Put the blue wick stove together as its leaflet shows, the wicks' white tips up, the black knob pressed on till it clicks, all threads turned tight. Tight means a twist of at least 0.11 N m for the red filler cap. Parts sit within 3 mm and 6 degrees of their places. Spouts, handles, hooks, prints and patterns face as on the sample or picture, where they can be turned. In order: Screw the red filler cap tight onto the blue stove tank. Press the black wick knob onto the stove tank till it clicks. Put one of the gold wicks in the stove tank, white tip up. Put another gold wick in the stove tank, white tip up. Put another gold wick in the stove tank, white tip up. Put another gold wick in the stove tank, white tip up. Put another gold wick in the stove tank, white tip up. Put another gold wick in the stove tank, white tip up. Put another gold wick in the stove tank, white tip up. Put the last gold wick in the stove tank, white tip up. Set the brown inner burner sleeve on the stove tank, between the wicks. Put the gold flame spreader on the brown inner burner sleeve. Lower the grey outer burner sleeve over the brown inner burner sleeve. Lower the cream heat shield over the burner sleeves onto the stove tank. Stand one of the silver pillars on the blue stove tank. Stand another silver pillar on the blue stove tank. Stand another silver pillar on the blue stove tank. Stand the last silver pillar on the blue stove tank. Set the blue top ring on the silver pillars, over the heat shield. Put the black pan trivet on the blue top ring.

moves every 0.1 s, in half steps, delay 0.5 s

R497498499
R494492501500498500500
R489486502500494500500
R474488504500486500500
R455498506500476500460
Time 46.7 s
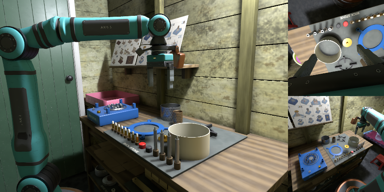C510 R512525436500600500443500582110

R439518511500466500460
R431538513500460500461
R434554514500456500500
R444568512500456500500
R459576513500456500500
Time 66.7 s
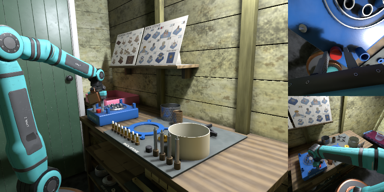C510 R422575540500600500600500500040

R499498498500364500500
R499498498500364500500
R499498498500364500500
R499498498502364499500
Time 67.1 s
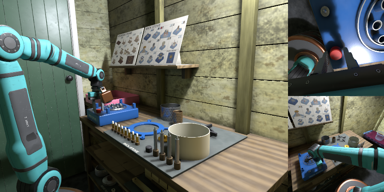C510 R422575540500600500576500565040

R499498498502364499500
R499498498500364500500
R499498498500364500500
R499498498500364500500
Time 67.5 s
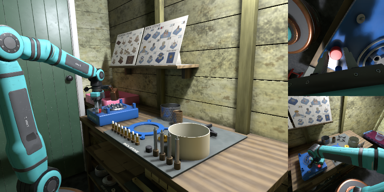C510 R421575540500600500506500600040

R499498498500364500500
R501496497500364500500
R501498497500364500500
R501498497500364500500
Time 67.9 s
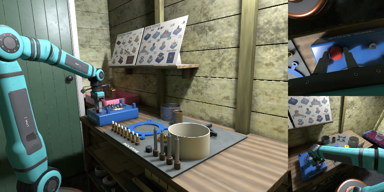C510 R421575540500600500432500573040

R499498498498364501500
R499498498498364501500
R499498498498364501500
R499498498500364500500
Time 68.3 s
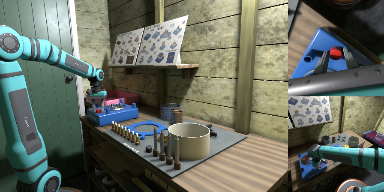C510 R421575540501600500400501501040

R499498498500364500500
R499498498498364501500
R499498498498364501500
R500498500498366501500
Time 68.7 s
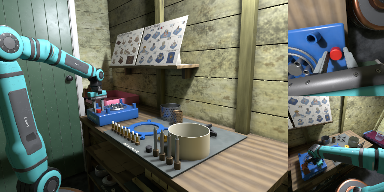C510 R421575540501600500438500422040

R499498498500382500500
R499498498500402500500
R499498498500438500500
hold
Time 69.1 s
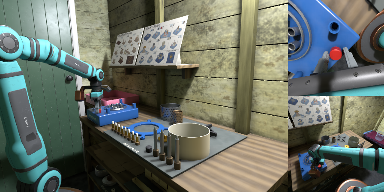C510 R421575540501600500514500401040

hold
hold
hold
R499496498500500500487
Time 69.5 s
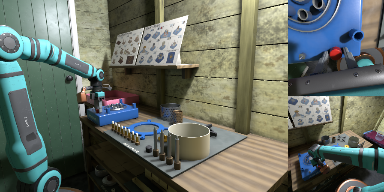C510 R421575540500600500569500427040

hold
hold
hold
R499498498500500500495
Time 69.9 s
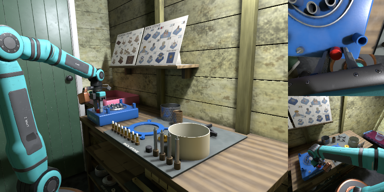C510 R422575540500600500578500437040

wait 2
R499498498500524500500
R499498498500552500500
R499498498500588500500
R499498498500612500500
R499498498502626499500
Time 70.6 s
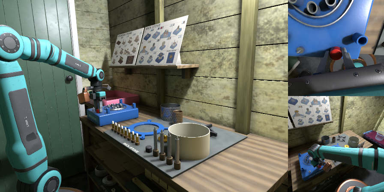C510 R421575540500600500578500437031

R499498498502630499500
R499498498500632500500
R499498498500634500500
R499498498500634500500
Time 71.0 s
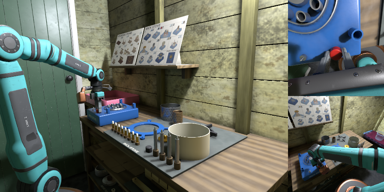C510 R421575540500600500553500415031

R499498498502634499500
R499498498502634499500
R499498498502634499500
R499498498502634499500
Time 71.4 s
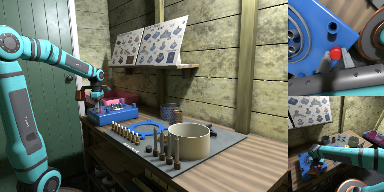C510 R421575540500600500478500402031

R499498498502632499500
R499498498500632500500
R499498498500634500500
R499498498499634498500
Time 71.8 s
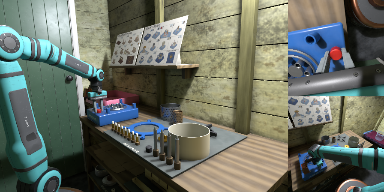C510 R421576540500600500410500456031

R499498498501632497500
R499498498501616497500
R499498498499594498500
R499498498500560500500
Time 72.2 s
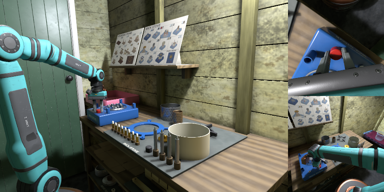C510 R421576540500600500403500523031

hold
hold
R499498498500504500500
hold
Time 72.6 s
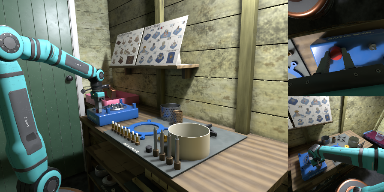C510 R421576540500600500444500583031

hold
R499498498500502500511
hold
hold
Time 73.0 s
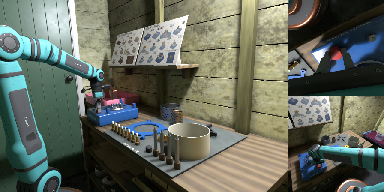C510 R421576540500600500460500592031

hold
R499490498
R499476498
R503454493500496500500
R508432486500490500500
